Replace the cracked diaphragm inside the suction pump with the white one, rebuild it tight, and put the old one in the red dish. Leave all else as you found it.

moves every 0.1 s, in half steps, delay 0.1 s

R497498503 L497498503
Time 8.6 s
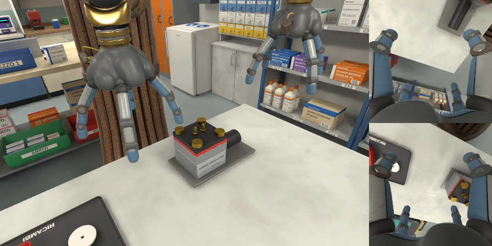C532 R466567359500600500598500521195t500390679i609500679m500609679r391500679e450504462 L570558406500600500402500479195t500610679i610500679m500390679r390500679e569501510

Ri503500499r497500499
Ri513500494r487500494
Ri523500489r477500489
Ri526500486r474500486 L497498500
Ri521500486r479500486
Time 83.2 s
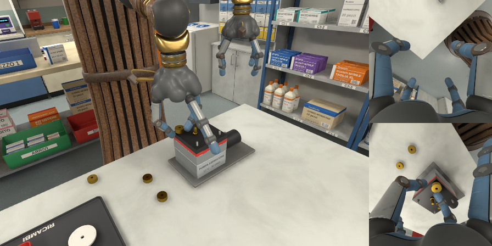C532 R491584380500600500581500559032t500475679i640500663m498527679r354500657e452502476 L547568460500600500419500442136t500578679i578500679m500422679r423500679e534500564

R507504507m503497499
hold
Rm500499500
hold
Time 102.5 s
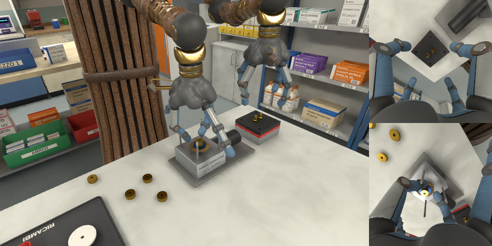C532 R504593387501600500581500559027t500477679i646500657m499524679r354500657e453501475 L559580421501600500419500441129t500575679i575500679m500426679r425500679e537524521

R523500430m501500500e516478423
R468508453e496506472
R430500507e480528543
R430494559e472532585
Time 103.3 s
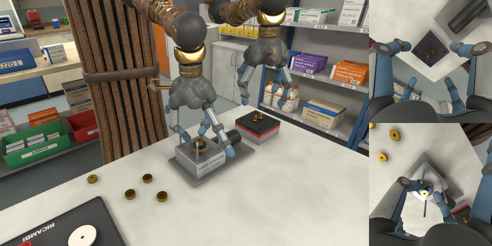C532 R504593387501600500581500559028t500477679i646500657m498524679r354500657e453501475 L559580421501600500419500441129t500575679i575500679m500426679r425500679e537525521

R523502433m502500500e516480426
R476510457e497504470
R456500497e488516519
R463492531e487516542
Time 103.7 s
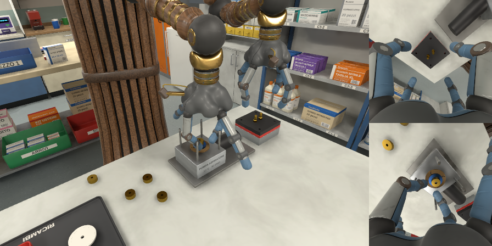C532 R508594375499600501581500558027t500477679i646500657m500523679r354500657e456498464 L560581419500600500419500442129t500575679i575500679m500426679r425500679e537525520

R483494535e492508529
R501498521e500498506
R505502506
hold
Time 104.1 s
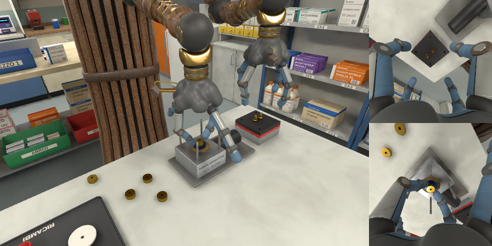C532 R505593381500600500581500559027t500477679i646500657m500524679r354500657e455499469 L559580420500600500419500441129t500575679i575500679m500426679r425500679e537524521

hold
hold
hold
hold
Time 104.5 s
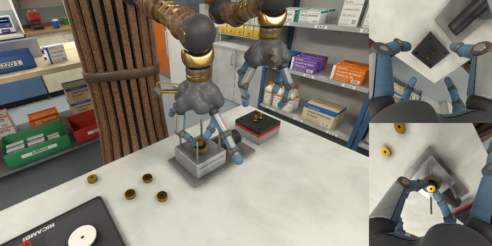C532 R506594380500600500581500559027t500477679i646500657m500523679r354500657e455499468 L560580419500600500419500442129t500575679i575500679m500426679r425500679e537524520

R498498504 L497496503
R498498504 L497496503
hold
hold
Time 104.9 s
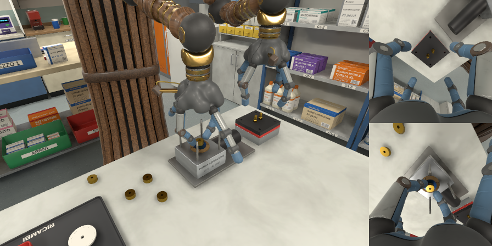C532 R506593381500600500581500559027t500477679i646500657m500523679r354500657e455499469 L559580420500600500419500442129t500575679i575500679m500426679r425500679e537524521

Lm500499500r499500500
Lt500505501i511500501m500494501r490500501
Lt500517503i528500499m500483503r469500499
Lt500523502i556500487m500473501r449500491
Lt500526499i551500484m500472499r448500484
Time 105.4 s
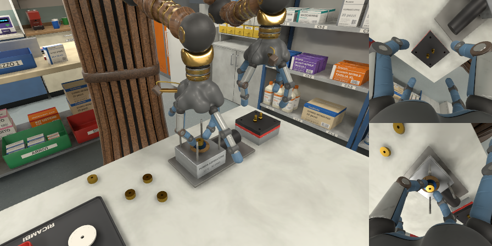C532 R506593381500600500581500559027t500477679i646500657m500523679r354500657e455499469 L559580420500600500419500442153t500587681i594500680m500414681r405500680e537524521

Lt500518498i537500483r466500485
Lt500512498i517500489m500491498r483500489
Li510500492r488500491
Lt500501499i507500495
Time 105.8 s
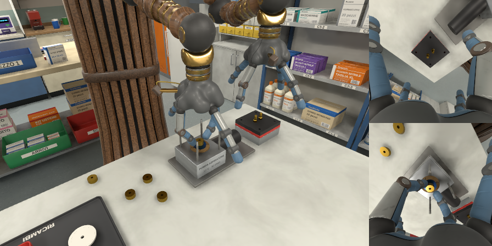C532 R506593381500600500581500559027t500477679i646500657m500523679r354500657e455499469 L559580420500600500419500442195t500609679i639500663m500391679r363500664e537524520

R499498499 Lt500493500m500502500
R502498476 Lt500488500m500508500
R500498462 Lt500488500m500512500
R469498499 Lt500491500m500511500
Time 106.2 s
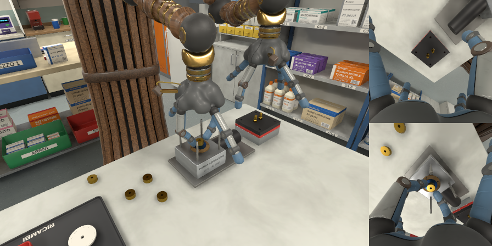C532 R506593379500600500581500559027t500477679i646500657m500523679r354500657e455499466 L559580420500600500419500442190t500604679i646500657m500394679r355500658e537524520

R446498550e480524570 Lt500494500m500511500
R476498568e487514566 Lt500495500m500511500
R523502549m505494498e502494520 Lt500495500m500511500
R562500497m502498499e523472454 Lt500494500m500511500
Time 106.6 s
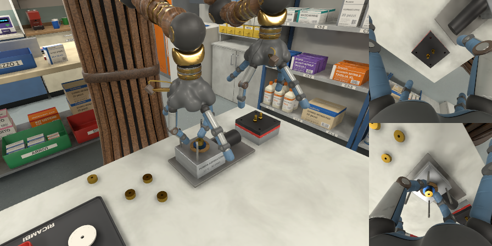C532 R502593385501600500581499558028t500477679i646500657m500524679r354500657e453501475 L559580420500600500419500442162t500592679i646500657m500411679r355500658e537524521

R565500446m501499500e531464409 Lt500493500m500511500
R523500430m501500500e516480426 Lt500492500m500511500
R471510453e496506472 Lt500492500m500511500
R430502507e480528543 Lt500492500m500511500
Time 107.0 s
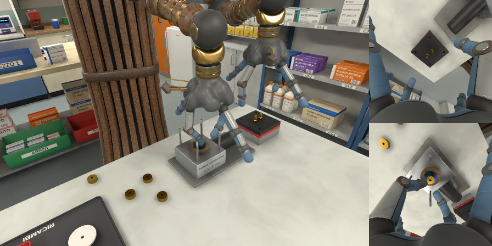C532 R511593378499600500581501558027t500476679i646500657m500523679r354500657e457496462 L559580420500600500419500442142t500585679i646500657m500422679r355500658e537525520

R428494558e471534584 Lt500492500m500512500
R473494571e482516566 Lt500492500m500512500
R523500549m505493498e502494517 Lt500492500m500512500
R564502496m502497499e526472454 Lt500491500m500512500
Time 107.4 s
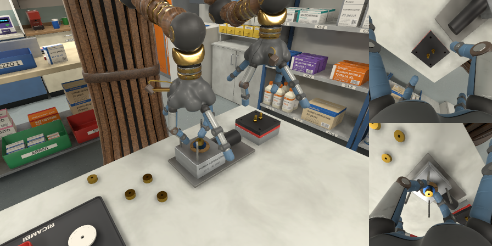C532 R501593384501600500581499558029t500477679i646500657m499526679r354500657e452501475 L559580420500600500419500441118t500574679i646500657m500436679r355500658e537524521

R566502445m501499500e532464408 Lt500489500m500513500
R523500430m501500500e515480424 Lt500488499m500513497
R471510453e494506470 Lt500488500m500513492
R430502507e480526543 Lt500488500m500512489
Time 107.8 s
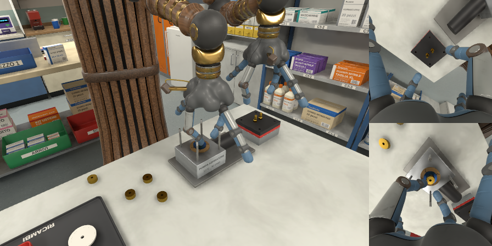C532 R511593378499600500581501558027t500476679i646500657m500523679r354500657e457496462 L559580420500600500419500442090t500561679i646500657m500451679r355500658e537524520

R428492558e472532585 Lt500488500m500512487
R474494573e483516567 Lt500487493m500510491
R523500552m507492497e502494520 Lt500487488m500503495
R564500496m503497499e525472453 Lt500490487m500503498
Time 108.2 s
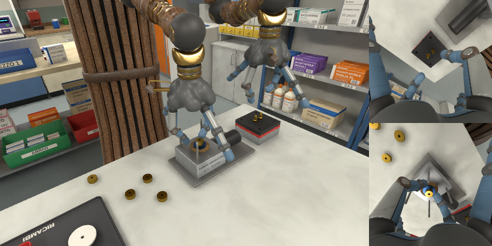C532 R501593384501600500581499558030t500477679i646500657m498526680r354500657e453501475 L559580420500600500419500441059t500545677i646500657m500467664r355500658e537524521

R567502443m501499500e531464406 Lt500490491
R525500433 Lt500495500i498500502m500506497r501500500
R476510457 Lt500504504i500499500m500501500r499500499
R436502510 Lt500502500
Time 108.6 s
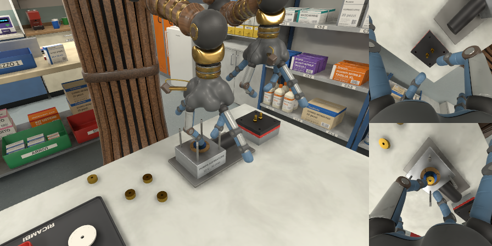C532 R510594377499600501581501558027t500477679i646500657m500523679r354500657e456497462 L559580419500600500419500442041t500532666i646500658m500472661r357500660e537525520

R430494559e474530587 Lt500498496i501500499
R470494568 Lt500495495
R515498540 Lt500496497i497500502m500506497r500500499
R556500487 Lt500500499i500501500m500499500r498500498
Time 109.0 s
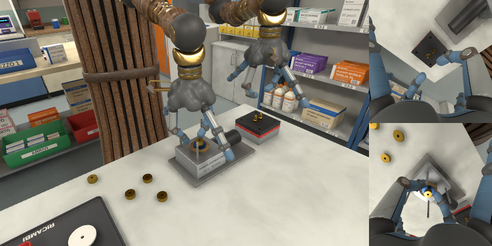C532 R501593384501600500581499559028t500477679i646500657m499525680r354500657e453501475 L559580420500600500419500441042t500532664i646500657m500471662r356500659e537524521

R563502442 Lt500500499i499500500m500502499r498500498
R524500437e519476429 Lt500494496i495500504m500507496r500500499
R482500465t500506498e502496479 Lt500499500i501500499m500498501r495500496
R443496517t500502499e484522545 Lr495500496
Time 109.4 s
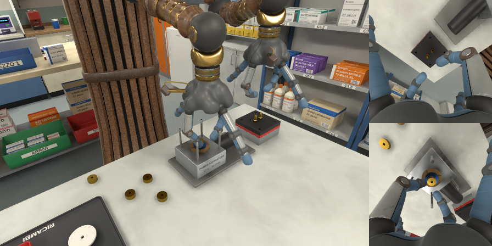C532 R511594377499600501581500558028t500476679i646500657m500523679r354500657e457496462 L559580419500600500419500442036t500530661i643500659m500474661r359500662e537525520

R432494562e474532584 Lr495500496
R469496567t500499500e482516563 Lt500501501r497500497
R515500537t500499500m503496498e501494513
R557502485e523474449 Lm500499501r498500498
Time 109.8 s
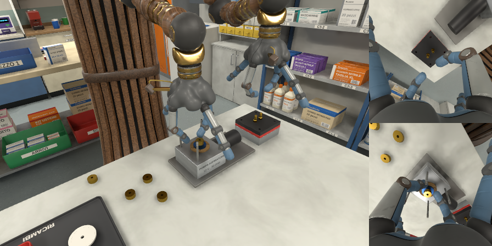C532 R502593386501600500581500559028t500477679i646500657m500524679r354500657e453500475 L559579421500600500419500441040t500530662i646500658m500470662r356500659e537524521

R563502442e531466409
R525498439t500501500 Lr496500496
R482498465t500506498
R440496517
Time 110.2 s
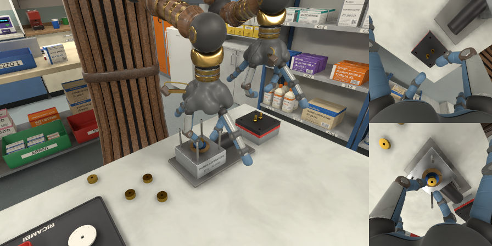C532 R511594377499600501581500558028t500475679i646500657m500523679r354500657e457496462 L559580419500600500419500442041t500530663i646500658m500470663r356500660e537525520

R432494562e474530584 Lr496500496
R470496565m501499500
R513502537
R536504497
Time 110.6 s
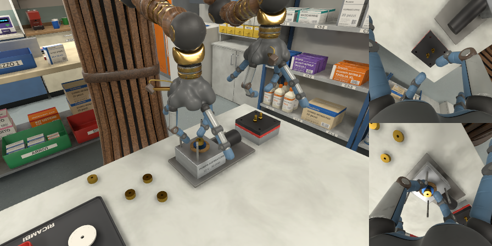C532 R501593385501600500581499559027t500477679i646500657m500524679r354500657e453501475 L559580420500600500419500441041t500530663i646500658m500470663r357500660e537524521

R528506469
R508504471
R496500487t500501500
R492498500
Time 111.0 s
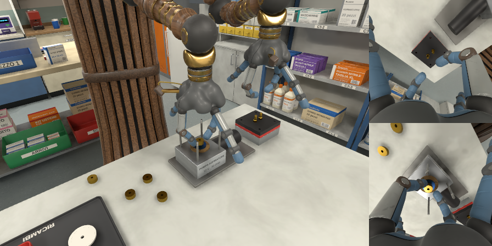C532 R507594381499600501581500558028t500476679i646500657m500523679r354500657e455499468 L559580419500600500419500442041t500530663i646500658m500470663r357500660e537524520

hold
hold
hold
hold
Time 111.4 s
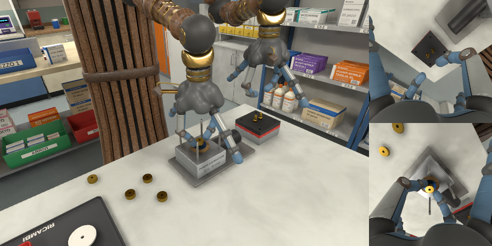C532 R506594381500600500581500559027t500477679i646500657m500523679r354500657e454499468 L559580420500600500419500442041t500530663i646500658m500470663r357500660e537524521

hold
R497498500 L497498500
R496498498 L497498497
hold
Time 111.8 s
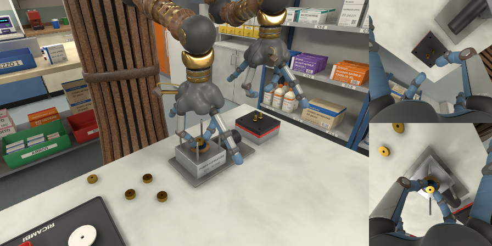C532 R506594380500600500581500559027t500477679i646500657m500523679r354500657e454499468 L559580420500600500419500442041t500530663i646500658m500470663r357500660e537524520

hold
Rt500501500m500499500
Rt500506500m500495500
hold
Rt500506500m500495500
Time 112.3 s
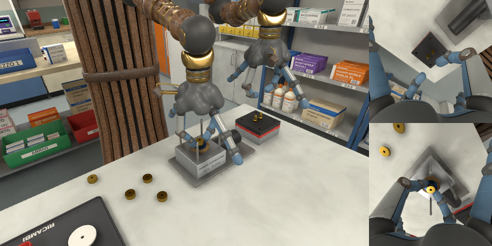C532 R506595380500600500581500559021t500480679i646500657m500521679r354500657e454499468 L559580419500600500419500442041t500530663i646500658m500470663r357500660e537525520

Rt500503498i499500501m500496498r501500501
Rt500506496i495500504m500490494r505500504
R499500501t500510494i493500506m500485491r508500506
R499498501500490500500t500510494i492500506m500485491r508500506
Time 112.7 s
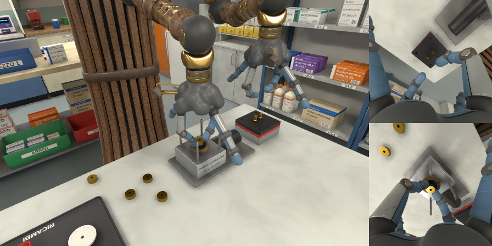C532 R506595380500600500581500559018t500481679i643500659m500519679r357500660e454499468 L559580419500600500419500442041t500530663i646500658m500470663r357500660e537525520

R497496503500476500500t500511494i492500506r508500506e500500497
R497494503499466499500i492500506r508500506
R499492501499464499500t500510495i492500505r508500505
R499492501500474500500i492500505r508500505
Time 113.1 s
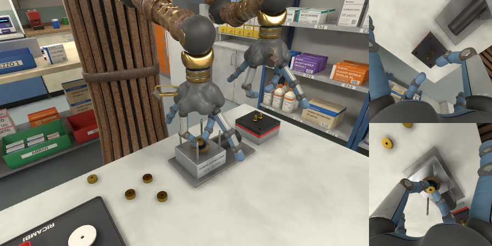C532 R506594380500600500566500575017t500482679i633500668m499519678r368500668e453501468 L559580419500600500419500442041t500530663i646500658m500470663r357500660e537525520

R499492501500488500500i492500505r508500505
R499488501i492500505m502486493r507500504
R499486501i492500504r507500504
R497480503i491500504r507500504
